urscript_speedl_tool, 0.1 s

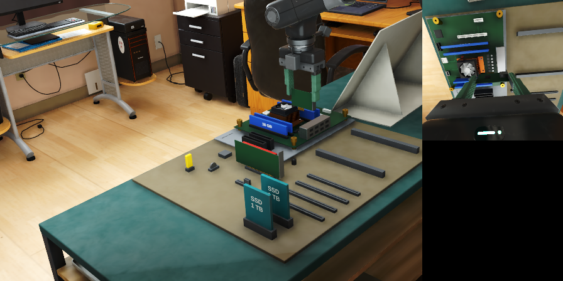R 186 534 1355, 0 100 0, 67 0 -74, 73. Base. Camera 670, -4 43 90, 100 10 0

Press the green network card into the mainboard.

speedl(in_tool([0.239, -0.036, -0.008, 0.00, 0.00, 0.00]), a=5)
rq_move(109)
set_base([0.000, 0.000, 0.00])
